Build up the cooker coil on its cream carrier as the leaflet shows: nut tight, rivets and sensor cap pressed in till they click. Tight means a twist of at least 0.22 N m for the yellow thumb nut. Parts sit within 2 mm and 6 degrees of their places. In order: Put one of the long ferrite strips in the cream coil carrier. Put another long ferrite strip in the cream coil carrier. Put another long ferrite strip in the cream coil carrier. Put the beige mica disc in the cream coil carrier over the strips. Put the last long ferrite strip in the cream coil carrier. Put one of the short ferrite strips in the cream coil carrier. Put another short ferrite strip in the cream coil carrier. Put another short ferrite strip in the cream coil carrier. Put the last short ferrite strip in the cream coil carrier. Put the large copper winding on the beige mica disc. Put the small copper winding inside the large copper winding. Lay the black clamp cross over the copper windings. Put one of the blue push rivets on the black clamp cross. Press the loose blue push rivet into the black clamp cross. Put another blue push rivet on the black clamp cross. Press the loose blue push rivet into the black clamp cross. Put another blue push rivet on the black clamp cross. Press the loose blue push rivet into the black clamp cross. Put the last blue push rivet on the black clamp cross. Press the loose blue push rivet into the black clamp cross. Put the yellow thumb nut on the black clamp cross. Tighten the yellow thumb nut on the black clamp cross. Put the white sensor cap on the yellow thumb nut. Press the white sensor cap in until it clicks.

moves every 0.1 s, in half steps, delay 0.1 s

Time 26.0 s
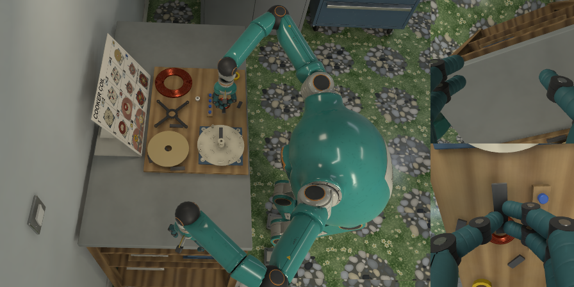C560 R523866507500600500400500500000t500492644i512508646m488508646e571797563 L492852358500600500408500538077t500548646i512454647m488454647e551801313

R494500381498502501500
R494502381
R495506383e425500416
R495516391e434500411
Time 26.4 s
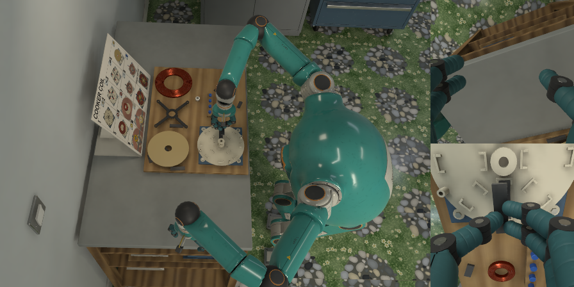C560 R522866480500600500400500501000t500492644i512508646m488508646e551797548 L492851358500600500408500538077t500548646i512454647m488454647e551801313

R495526406
R497538438
R498542471498502501500
R500528492
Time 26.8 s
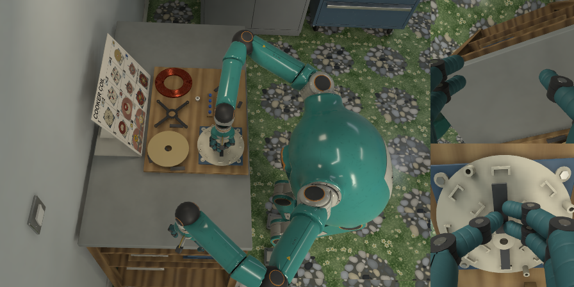C560 R520872460500600500400500501000t500492644i512508646m488508646e539799531 L492851358500600500408500538077t500548646i512454647m488454647e551802313

R500510500500500500500
hold
hold
hold
R500500500
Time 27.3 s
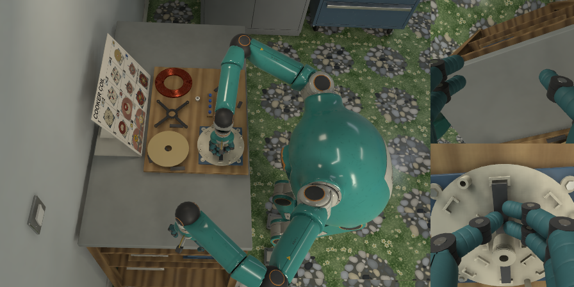C560 R520876459500600500400500502000t500492644i512508646m488508646e538802530 L492851358500600500408500538077t500548646i512454647m488454647e551802313

R499502498
R499504498
R499504498
R500506500
R500508500
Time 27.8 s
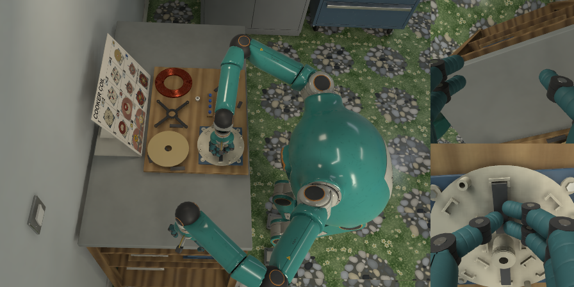C560 R520876458500600500400500502000t500492644i512508646m488508646e538802530 L492851358500600500408500538077t500548646i512454647m488454647e551802313

R500506500
hold
hold
hold
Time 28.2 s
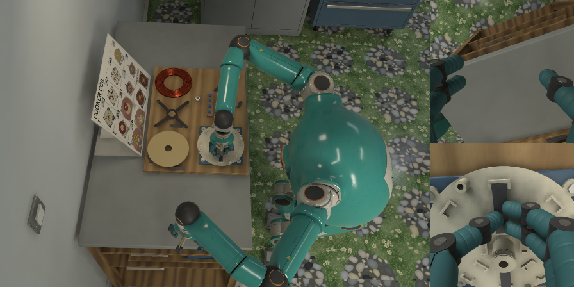C560 R520877458500600500400500502000t500492644i512508646m488508646e538803530 L492851358500600500408500538077t500548646i512454647m488454647e551802313

Rt500501499i500499499m500499499
Rt500496500i500503500m500503500
Rt500493502i500506501m500506501
Rt500492502
hold
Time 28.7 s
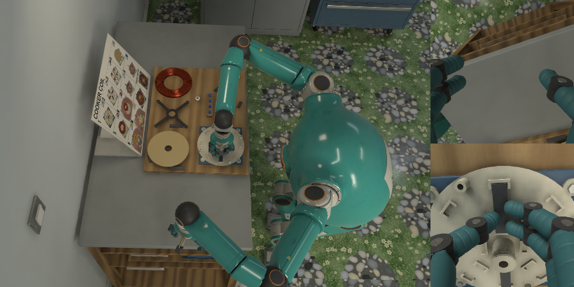C560 R520878458500600500400500502009t500487645i512512646m488513646e538803530 L492851358500600500408500538077t500548646i512454647m488454647e551802313

Rt500498500
hold
hold
R500488500t500492500i500509500m500509500
R499476502t500483500i500517500m500517500
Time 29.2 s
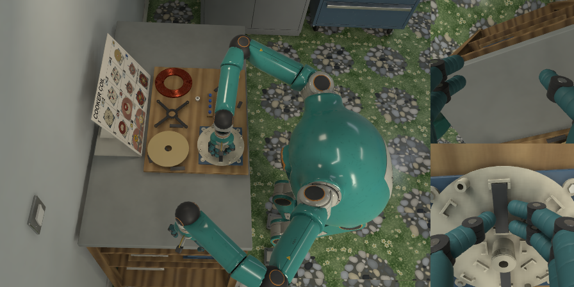C560 R520877458500600500400500502012t500485645i512514647m488514646e538803530 L492851358500600500408500538077t500548646i512454647m488454647e551802313

R484462515t500483500i500517500m500517500
R465454531
R440464551e519486530
R422480569e520494534
